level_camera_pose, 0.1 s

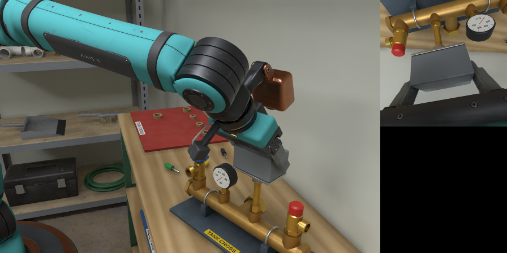R 133 286 543, 46 78 42, -67 0 74, 83. Camera 494, 0 39 92, 100 0 0
R533571386546578542433500574083

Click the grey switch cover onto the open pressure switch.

R533571386546578542433500574110
